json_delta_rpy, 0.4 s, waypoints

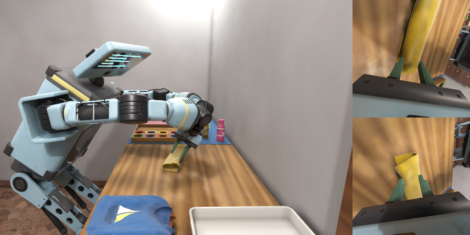R 541 -89 69, -47 15 -87, -88 5 48, 38. L 561 66 65, -48 -9 -87, -88 4 48, 38. Base. Camera 610 -1082 455, -8 97 -22, 100 8 2

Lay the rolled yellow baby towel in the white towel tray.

{"right": {"position": {"x": -14.4, "y": 0.2, "z": 17.9}, "rotation": {"roll": -0.9, "pitch": -15.5, "yaw": 0.1}, "grip": 0.42}, "left": {"position": {"x": -13.3, "y": 0.2, "z": 19.0}, "rotation": {"roll": -0.6, "pitch": -15.3, "yaw": 0.1}, "grip": 0.42}, "base": {"forward": 0.1, "left": 0.1, "turn_left": 0.0}}
